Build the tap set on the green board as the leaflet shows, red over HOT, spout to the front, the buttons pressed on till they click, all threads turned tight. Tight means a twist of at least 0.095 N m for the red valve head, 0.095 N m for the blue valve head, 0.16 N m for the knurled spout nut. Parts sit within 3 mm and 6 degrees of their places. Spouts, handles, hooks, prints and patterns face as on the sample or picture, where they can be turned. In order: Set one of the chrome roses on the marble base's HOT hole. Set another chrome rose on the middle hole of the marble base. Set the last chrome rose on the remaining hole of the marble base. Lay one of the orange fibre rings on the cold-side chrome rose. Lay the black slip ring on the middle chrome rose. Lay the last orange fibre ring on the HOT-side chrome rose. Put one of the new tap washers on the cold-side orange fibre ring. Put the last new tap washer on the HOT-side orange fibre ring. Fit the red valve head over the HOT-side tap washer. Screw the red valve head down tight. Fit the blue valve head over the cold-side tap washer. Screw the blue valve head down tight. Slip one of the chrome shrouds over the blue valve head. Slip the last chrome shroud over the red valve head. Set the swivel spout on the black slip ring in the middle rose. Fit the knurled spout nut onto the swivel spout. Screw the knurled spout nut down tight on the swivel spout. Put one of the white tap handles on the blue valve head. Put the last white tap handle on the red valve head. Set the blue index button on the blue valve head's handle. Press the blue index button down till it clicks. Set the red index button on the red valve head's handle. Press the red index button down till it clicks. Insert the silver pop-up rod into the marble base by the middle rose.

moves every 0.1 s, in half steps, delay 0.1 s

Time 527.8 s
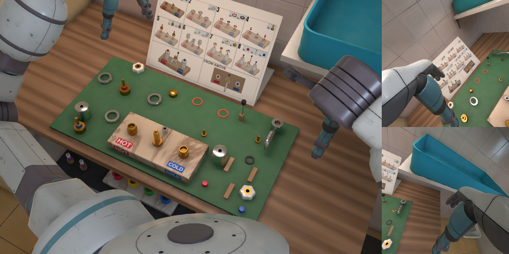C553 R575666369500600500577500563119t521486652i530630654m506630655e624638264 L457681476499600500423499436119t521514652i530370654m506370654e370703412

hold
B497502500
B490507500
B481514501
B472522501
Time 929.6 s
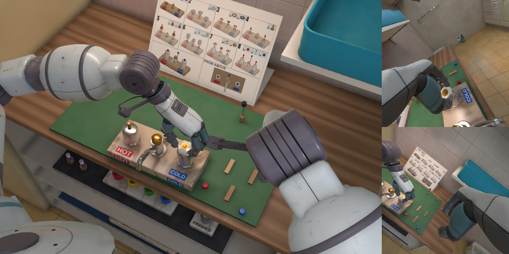C553 R537668354501600500537499593042t521527653i530589655m505590655e579654234 L495731405500600500408500538034t521471653i534417655m508416654e363699437

hold
hold
hold
L501516502t502481496i499510498m500509498
L501510502t499500500i500501500m500501500
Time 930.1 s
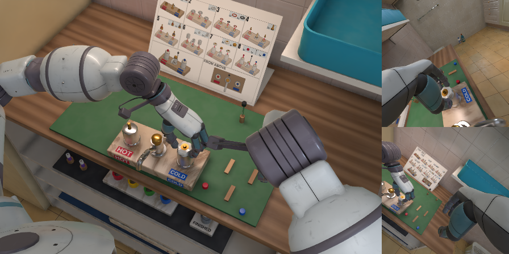C553 R537668354501600500537499593042t521527653i530589655m505590655e579654234 L495731405500600500408500538034t521471653i534417655m508416654e363699437

L501504502t500501500i500499500m500499500
L501500502
L500496503t500499500i500499500m500499500
L498490501t500500499i500499500m500499500
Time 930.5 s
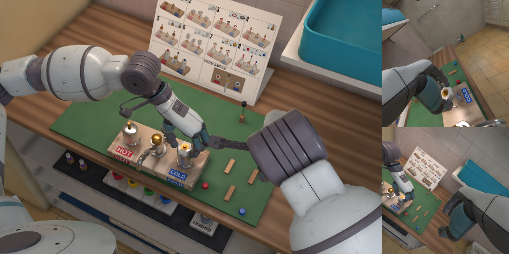C553 R538669355501600500537499593042t521527653i530589655m505590655e579654234 L496731406500600500408500538039t521474653i534415655m508415654e364699437

L500484500t500503500i500495500m500495500
L500480500t500506500i499491500m500491500e501488502
L500470503t500504500i499493500m501493500
L496460508500498500500t500501500m501497500
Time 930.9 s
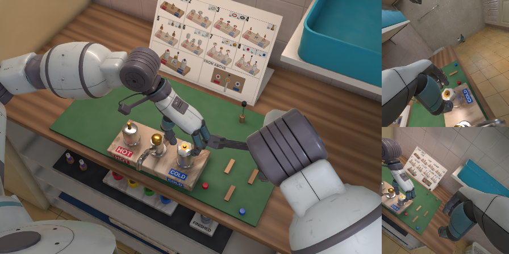C553 R538669355501600500537499593042t521527653i530589655m505590655e579654234 L496727406500600500408500538051t521478653i533407655m508407654e364697437

L488466529500490500500
L477480551500482500500i500501500
L472496563500472500500
L472504566500466500500
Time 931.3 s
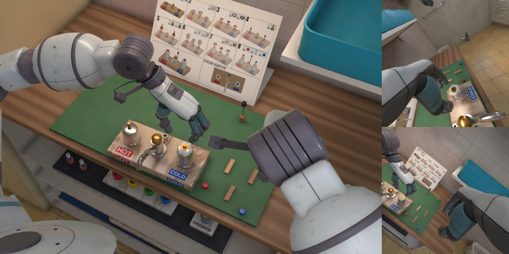C553 R538669354501600500537499593042t521527653i530589655m505590655e579654234 L492722415500600500404500527050t521477653i533407655m509407654e358695436

L472510566500462500500
L473512564500462500500
L473512564500462500500
L473512564500462500500
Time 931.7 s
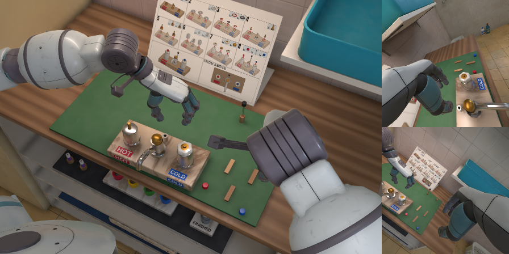C553 R538669354501600500537499593042t521527653i530589655m505590655e579654234 L486724429500600499400500499050t521477653i533407655m509407654e349694432

L473512564502462499500
L472512563503462500500e470488486
L470512564501462502500
L473512564500462500500
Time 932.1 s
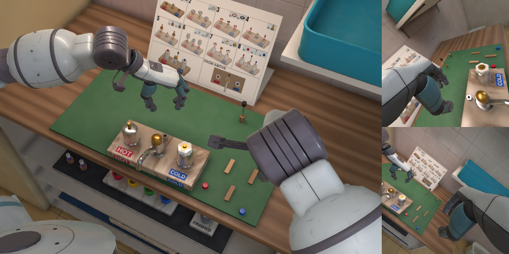C553 R538669354501600500537499593042t521527653i530589655m505590655e579654234 L480726442500600499404500471050t521477653i533407655m509407654e342692429

L473514564500462500500
L473514564501462502500
L473514564503462500500
L473512564502464499500
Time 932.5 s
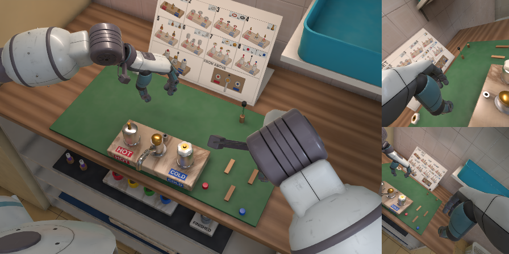C553 R538669355501600500537499593042t521527653i530589655m505590655e579654234 L474729456500600499416500446050t521477653i533407655m509407654e339692428

L472512563500464500500
L472514563501462502500
L473514564501462502500
L475512563501462502500
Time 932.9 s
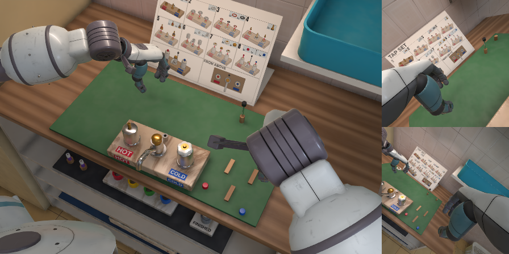C553 R538669354501600500537499593042t521527653i530589655m505590655e579654234 L469732470500600499434500425050t521477653i533407655m509407654e338692427

L475512563500462500500
L475514563500462500500
L473514564501462502500e511498507
L473514564501462502500
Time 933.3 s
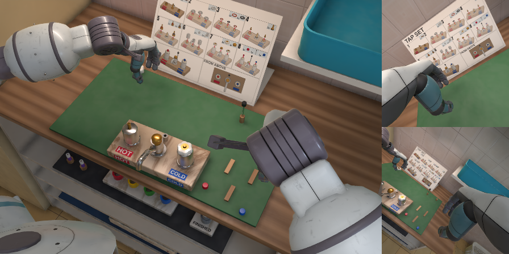C553 R538669355501600500537499593042t521527653i530589655m505590655e579654234 L463735483501600499457499410050t521477653i533407655m509407654e340693428

L473510564501462502500
L475514563501464502500
L475516563501464502500
L473516562501464502500
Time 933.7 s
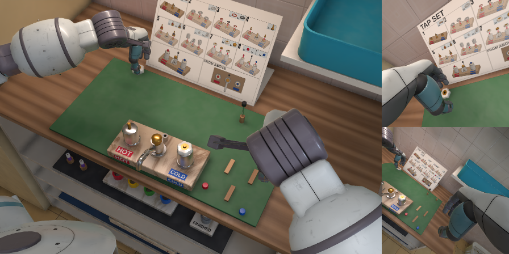C553 R538669354501600500537499593042t521527653i530589655m505590655e579654234 L457737497501600499483499401050t521477653i533407655m509407654e344694430

L478518552501468502500
L485522538501476502500
L493522519501486502500
L500518506
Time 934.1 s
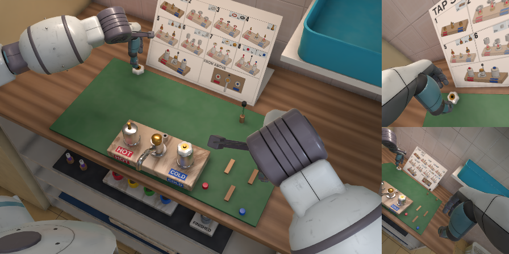C553 R538669355501600500537499593042t521527653i530589655m505590655e579654234 L454742506500600499501499400050t521477653i533407655m509407654e348696432

L500510500
hold
hold
hold
L502510499
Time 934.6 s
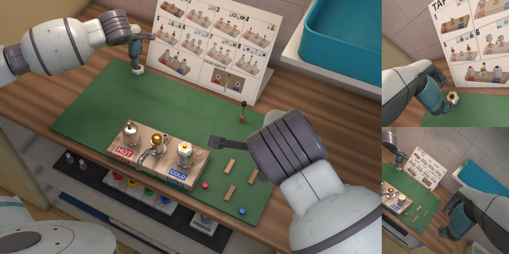C553 R538669354501600500537499593042t521527653i530589655m505590655e579654234 L454743506500600500501500400050t521477653i533407655m509407654e348696432

L502520499
L500524500
L500524500502498499500
L500524500
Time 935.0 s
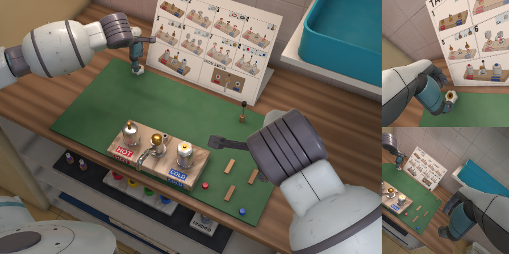C553 R538669355501600500537499593042t521527653i530589655m505590655e579654234 L454747506500600500501500400050t521477653i533407655m509407654e348697431

L500524500500500500500
L500526500
L500526500
L501520502
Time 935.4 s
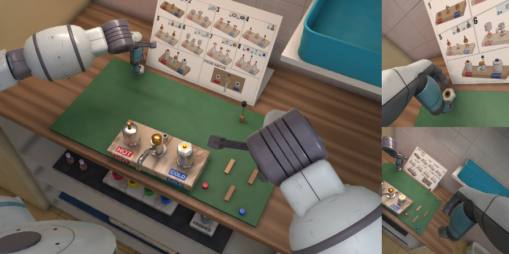C553 R538669354501600500537499593042t521527653i530589655m505590655e579654234 L454752505500600500502500400050t521477653i533407655m509407654e347698431

L501512502
L500506500
hold
hold
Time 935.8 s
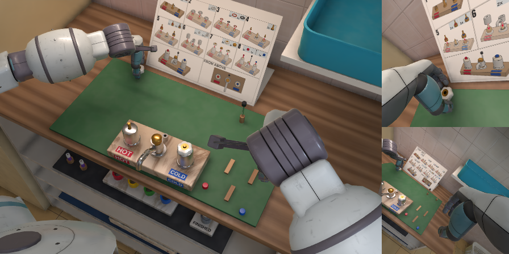C553 R538669354501600500537499593042t521527653i530589655m505590655e579654234 L454754506500600500502500400049t521477653i533407655m509407654e348699431

Lt500497500i500504500m500503500
Lt500495500i500506500m500504500
Lm500501500
Lt500496500i500506500m500499500
Lt500496500i500506500m500499500
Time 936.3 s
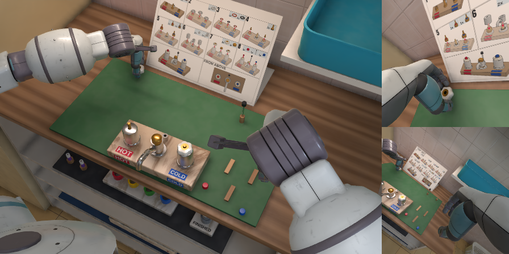C553 R538669355501600500537499593042t521527653i530589655m505590655e579654234 L454754506500600500502500400043t522474653i533413655m509408655e348699431

Lt500501500i500501500
Lt500494499i500503499m500504499
Lt501487497i499506498m500507498
Lt502481496i499509498m500510498
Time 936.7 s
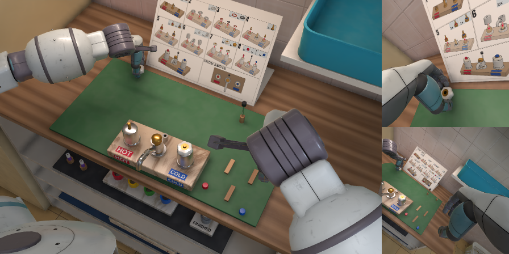C553 R538669354501600500537499593042t521527653i530589655m505590655e579654234 L454754506500600500502500400041t521473653i534415655m509409654e348699431

hold
Lt502483497i499512497m499506499
Li499513497
L500494500
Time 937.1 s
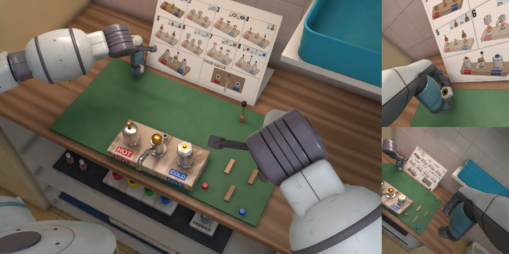C553 R538669354501600500537499593042t521527653i530589655m505590655e579654234 L454754506500600500502500400036t521470653i534414655m509413654e348699431

L500482500t503483496m500506498e501486502
L501462492500504500500e493484498
L500444479500514500500
L500442453500524500500
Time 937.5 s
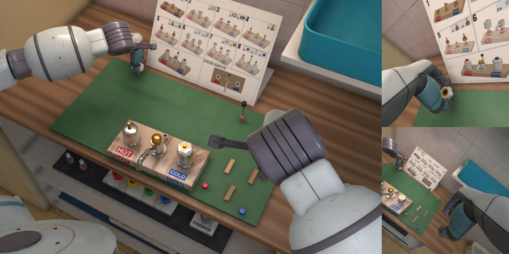C553 R538669355501600500537500593042t521527653i530589655m505590655e579654234 L454749505500600500500500400035t521470653i534415655m509413653e346696431

L501448423500532500500
L501456402500536500500
L501464392500538500500
L502468391500538500500
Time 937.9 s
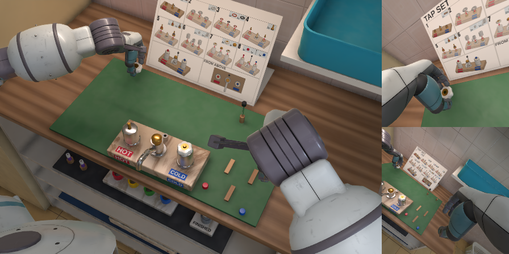C553 R538669355501600500537500593042t521527653i530589655m505590655e579654234 L454739488500600501476501403035t521470653i534415655m509413653e335692425

L502468391499538498500
L502470391497540500500
L502470391497540500500
L502470391497538500500
